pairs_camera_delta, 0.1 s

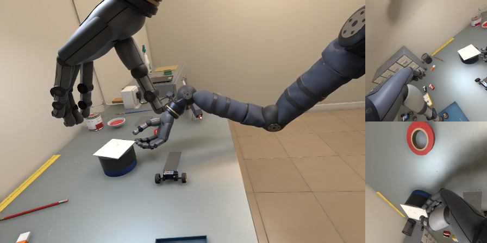R -155 52 674, -90 28 -32, 12 89 43, 16, tips 15 32 124, 21 62 126, 4 62 125, -12 62 122, -27 65 109. L -93 -18 283, 12 89 43, 99 -7 -14, 96, tips 15 12 123, 21 -106 124, 4 -106 125, -13 -107 122, -28 -104 102. Camera 410, -12 -89 -43

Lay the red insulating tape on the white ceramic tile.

R: position x=+10 y=-8 z=+2 grip=+5 thumb thumb_x=+0 thumb_y=-5 thumb_z=+0 index index_x=+0 index_y=+4 index_z=+0 middle middle_x=+0 middle_y=+4 middle_z=+0 ring ring_x=+0 ring_y=+5 ring_z=+0 little little_x=+0 little_y=+4 little_z=+0 | L: position x=+0 y=+0 z=+0
